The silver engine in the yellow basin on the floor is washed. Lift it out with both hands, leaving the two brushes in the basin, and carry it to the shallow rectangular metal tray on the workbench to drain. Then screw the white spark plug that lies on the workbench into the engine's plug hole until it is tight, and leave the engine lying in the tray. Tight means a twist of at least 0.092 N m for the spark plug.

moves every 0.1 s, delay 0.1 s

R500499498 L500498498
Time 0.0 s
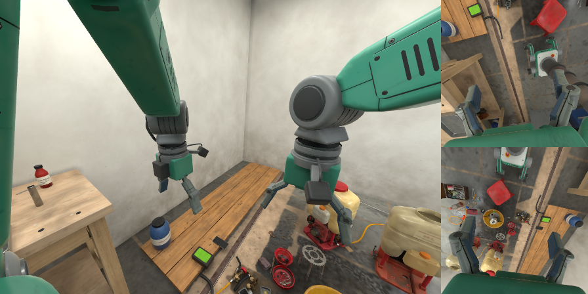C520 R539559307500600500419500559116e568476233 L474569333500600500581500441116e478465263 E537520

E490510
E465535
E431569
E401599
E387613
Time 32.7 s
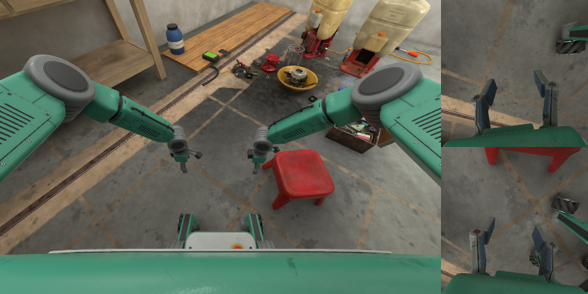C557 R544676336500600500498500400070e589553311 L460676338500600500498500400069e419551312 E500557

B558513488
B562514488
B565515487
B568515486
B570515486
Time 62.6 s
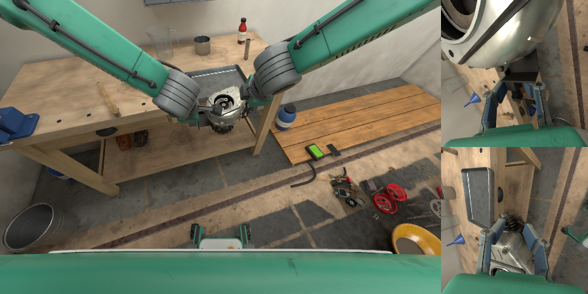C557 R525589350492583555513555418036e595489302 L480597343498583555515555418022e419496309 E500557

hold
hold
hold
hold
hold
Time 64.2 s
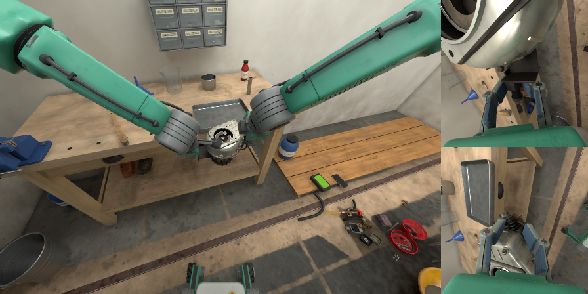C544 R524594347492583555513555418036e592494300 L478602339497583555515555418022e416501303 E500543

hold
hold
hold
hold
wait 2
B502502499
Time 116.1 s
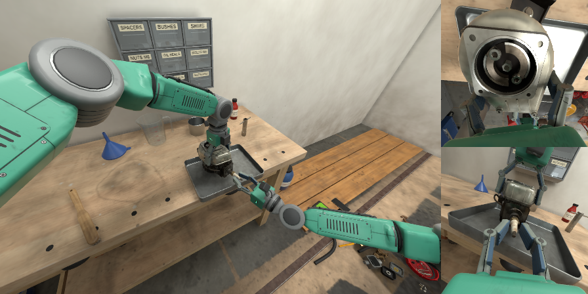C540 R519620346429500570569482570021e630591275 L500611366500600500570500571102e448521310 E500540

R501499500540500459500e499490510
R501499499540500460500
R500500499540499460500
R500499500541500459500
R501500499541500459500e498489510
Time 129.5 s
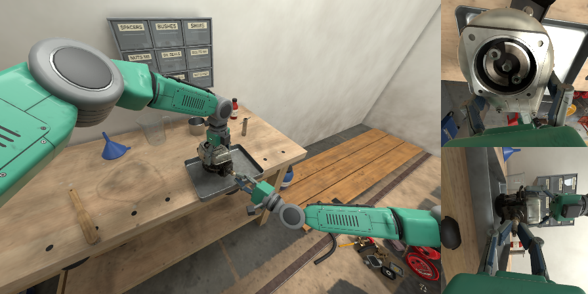C540 R519620346429501570526407528011e630585281 L500611366500600500570500571101e448522310 E500540

R502500500460500540500
R501500500460501541500e500515487
R501500499460501541500
R501500499459501541500
R501500500460501540500
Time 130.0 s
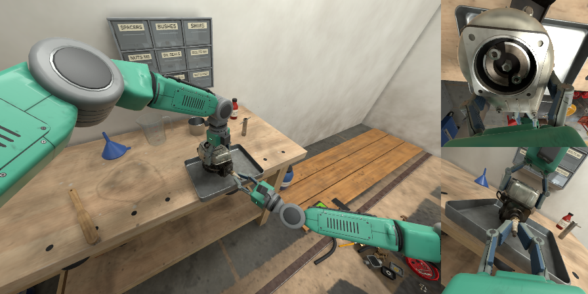C540 R519620346429501570569486571011e631592275 L500611366500600500570500571101e448521310 E500540

R502500500460501540500e497516485
R502500500461501540500
R502500500473501528500
R502500500488500512500
hold
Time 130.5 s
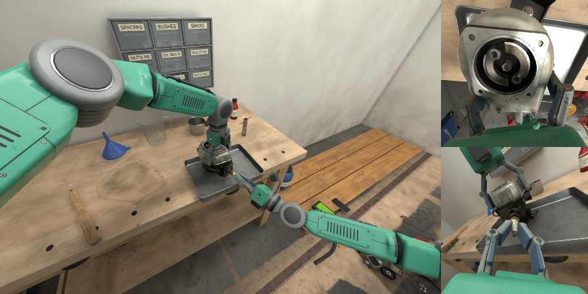C540 R519620346429500570553566553011e629599268 L500611366500600500570500571101e448522310 E500540

hold
R501500499501501499510
hold
R501500500500500500500
R502500500
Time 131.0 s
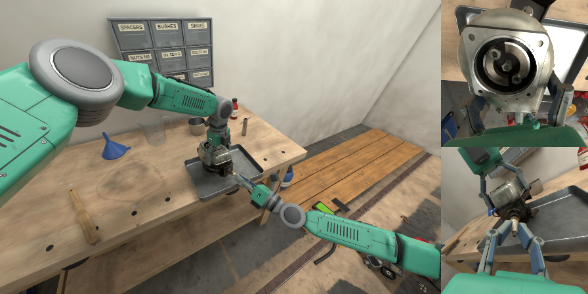C540 R519620346429501570553567553017e629599268 L500611366500600500570500571101e448521310 E500540

R501499499501500499500
R501499499514500487500
R501499500530500471500
R501500500538500462500
R501500499540500460500e501488513
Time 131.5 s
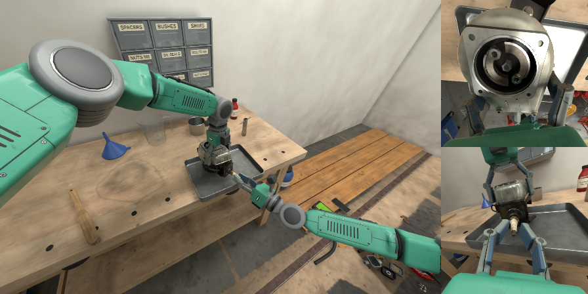C540 R519620346429500570566533567021e630597270 L500611366500600500570500571101e448522310 E500540

R501500499540499460500
R501500499541499460500
R501499500541500460500
R501500499540500460500e499490510
R501499499540500460500
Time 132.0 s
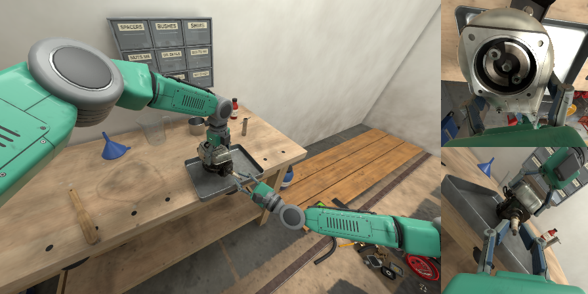C540 R520620346429500570553435554021e631589277 L500611366500600500570500571101e448521310 E500540

R501500499540500460500
R501499500541500460500
R501499500541499460500e498489510
R501499499540499459500
R501500499540500460500
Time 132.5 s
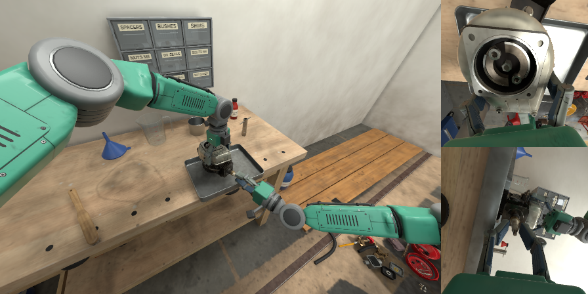C540 R520620346428500569480404480021e630582283 L500611366500600500571500571101e448521310 E500540

R500500499541500460500e496490510
R500500499541500460500
R501499499541500460500
R501499499540500460500
R501500500540500460500e496489510
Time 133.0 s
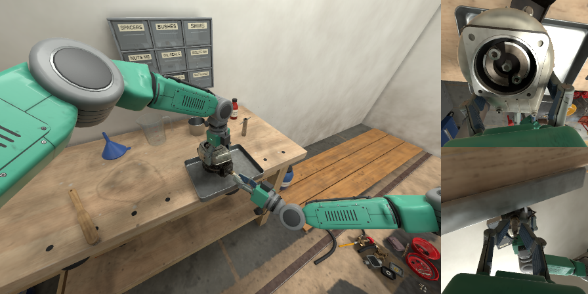C540 R520620346428500569435467432021e629577287 L500611366500600500571500571101e448522310 E500540

R501500500540500460500
R501499499541500460500
R500498499541500460500e493489510
R500500499540500460500
R501500499540500460500
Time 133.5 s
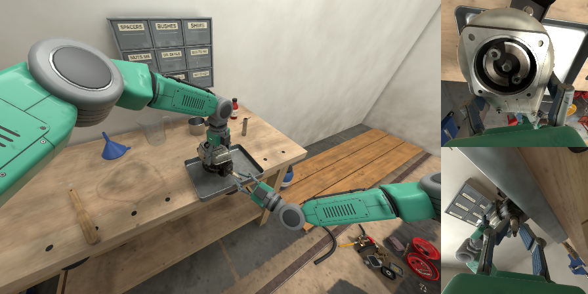C540 R520620346428501570447565445021e626571293 L500611366500600500571500571101e448521310 E500540

R501499499541499460500e491487511
R501499499541500460500
R501499499541500460500
R500499499539500461500e489487511
R501500500527500473500
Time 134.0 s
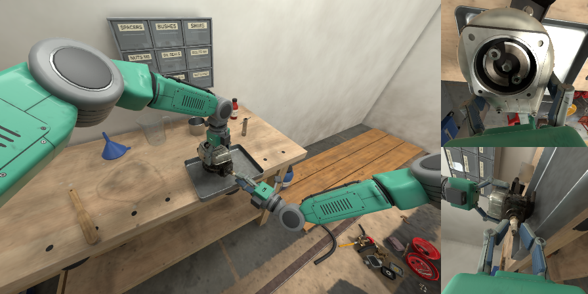C540 R520620346429501570513598513021e621564298 L500611366500600500571500571101e448521310 E500540

R501500500511500489500
hold
R501499499500500500500
hold
R501499499500500500479
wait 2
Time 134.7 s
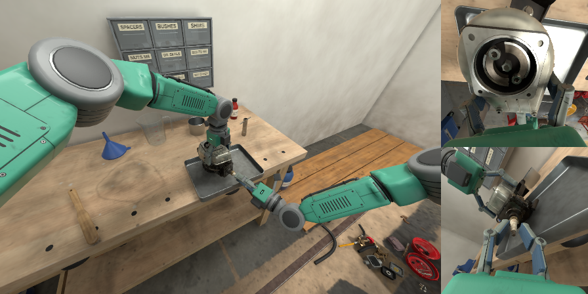C540 R520620346429501570529591529021e619561300 L500611366500600500571500571101e448521310 E500540

hold
hold
hold
R501500499499500501500
R501500499487500513500
R501500499471501529500
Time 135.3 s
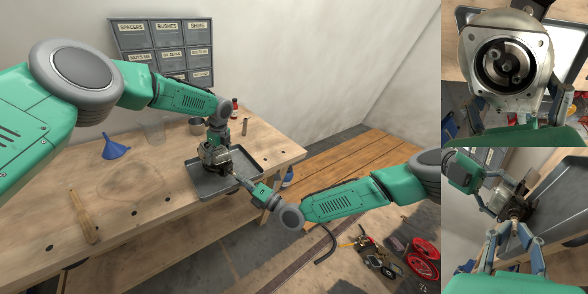C540 R520620346429501570523595522012e620562300 L500611366500600500570500571101e448521310 E500540

R501500499462501538500e510515489
R501500499460501540500
R501500500459500540500
R501500500459500541500e509514489
R501500500459501540500
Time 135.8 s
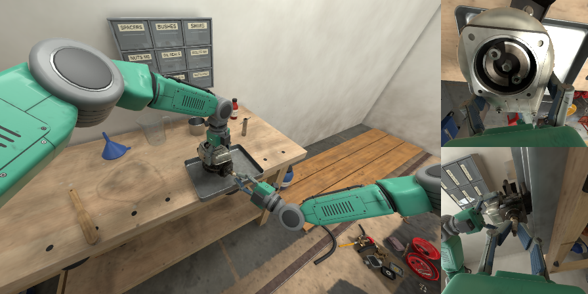C540 R519620346428501570461583459012e624568296 L500611366500600500570500571101e448522310 E500540

R501500500460501540500
R501500500460501540500
R501500500460501540500e506514488
R501500500459501541500
R502500500460501541500
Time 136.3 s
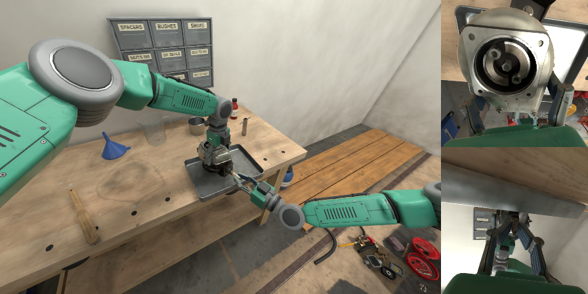C540 R519620346429501570430493429012e628575290 L500611366500600500570500571101e448522310 E500540

R502500500460501540500e504513489
R502500500460500540500
R502500500459500540500
R501500500459501541500e502513489
R501500500459501540500
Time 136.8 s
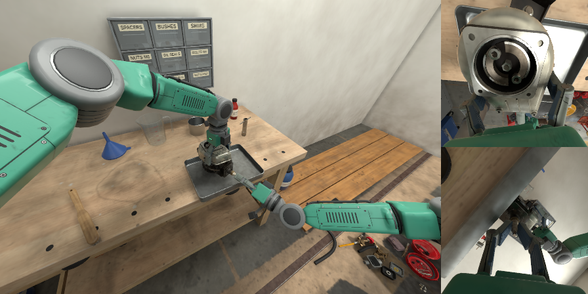C540 R519620346428501569469410470012e630581284 L500611366500600500570500571101e448522310 E500540

R501500500460501540500
R501500500460501540500e501514488
R502500500460501540500
R502500500459501540500
R501500500459501541500
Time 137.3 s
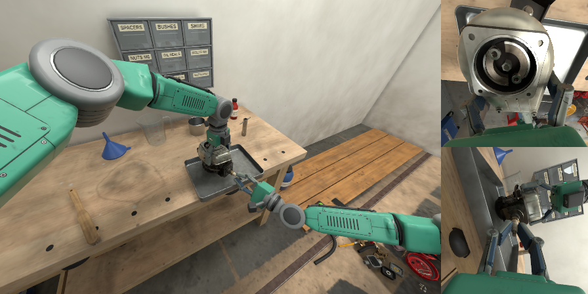C540 R519620346428501570538417541012e631588278 L500611366500600500570500571101e448522310 E500540

R501500499460501541500e499516486
R501500499460501540500
R501500499460501540500
R501500500460501541500e497517484
R501500500459501541500
